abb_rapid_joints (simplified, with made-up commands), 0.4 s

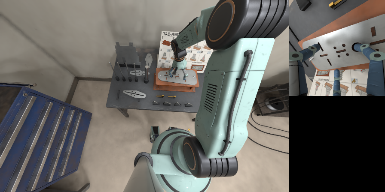R joints -5 35 100 -24 47 -12, 470 -30 880, -10 -30 -95, 81 53 -25, 99, tips 0 -57 146, 50 29 146, -50 29 147. Torso joints 277. Base. Camera 29 213 1501, 37 2 -93, 5 -100 0
MoveAbsJ [-4.9,35.1,99.8,-23.9,47.3,-12.0], v10, fine, tool0;
g_MoveTo 98.8;
Set_thumb [0.0,-56.7,146.5];
Set_index [50.3,28.5,146.2];
Set_middle [-50.0,28.9,146.8];
Set_torso [276.5];
Set_base [0.0,0.0,0.0];

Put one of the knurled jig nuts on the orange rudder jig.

MoveAbsJ [-5.0,34.3,100.9,-24.1,46.4,-10.5], v20, fine, tool0;
g_MoveTo 99.1;
Set_thumb [0.0,-56.4,146.5];
Set_index [50.6,28.2,145.7];
Set_middle [-50.6,29.1,146.8];
Set_base [-0.1,-0.1,0.0];
